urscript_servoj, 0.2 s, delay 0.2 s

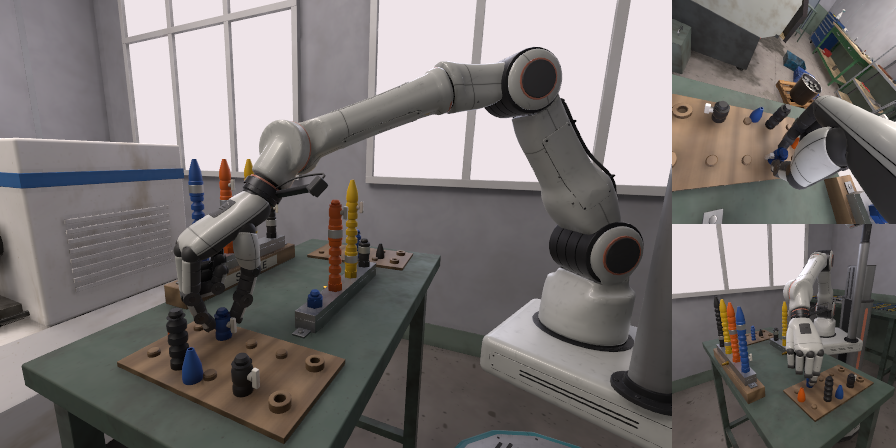R joints -55 27 84 16 44 -57, 400 622 865, 0 0 -100, 13 99 0, 6, tips 21 47 176, 22 86 178, 9 62 101, -14 57 90, -30 55 81. Torso joints 352. Base. Camera -70 804 1108, 73 -65 -20, -66 -75 1
servoj([-0.9542, 0.4759, 1.4641, 0.2776, 0.7759, -0.9906])
rq_move(244)
set_thumb([0.021, 0.047, 0.176])
set_index([0.022, 0.086, 0.178])
set_middle([0.009, 0.062, 0.101])
set_ring([-0.014, 0.057, 0.090])
set_little([-0.030, 0.055, 0.081])
set_torso([0.352])
set_base([0.000, 0.000, 0.0000])

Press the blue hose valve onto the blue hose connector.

servoj([-0.9536, 0.4657, 1.4610, 0.2665, 0.7901, -0.9857])
rq_move(255)
set_thumb([0.024, 0.076, 0.166])
set_index([0.027, 0.061, 0.168])
set_middle([0.009, 0.062, 0.094])
set_ring([-0.014, 0.058, 0.084])
set_little([-0.030, 0.057, 0.076])
